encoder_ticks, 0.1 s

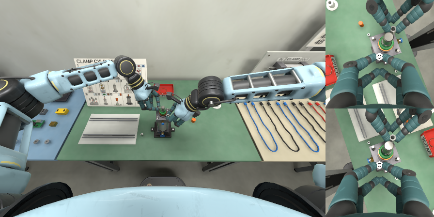R joints 112 46 -118 130 -92 45 -77, 383 -42 192, 15 42 -89, 94 -34 0, 7, tips 19 -12 130, 19 11 130, -19 5 128, -19 -6 128. L joints 86 39 -90 99 108 -71 37, 443 41 191, -16 -42 -89, -94 34 0, 7, tips 19 11 130, 19 -12 130, -19 -5 128, -19 5 128. Torso joints 780. Base. Head 0 54. Camera 126 0 621, 58 0 -81, 0 -100 0
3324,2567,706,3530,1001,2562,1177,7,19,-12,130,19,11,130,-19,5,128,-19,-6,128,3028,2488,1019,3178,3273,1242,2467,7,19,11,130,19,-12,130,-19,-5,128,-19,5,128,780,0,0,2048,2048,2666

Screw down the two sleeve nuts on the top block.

3327,2482,725,3607,767,2685,1783,0,19,4,123,19,-11,118,-19,-12,119,-19,11,119,3016,2343,1041,2968,3327,1059,2088,0,19,-3,123,19,12,117,-19,11,118,-19,-11,118,781,0,0,2048,2048,2666
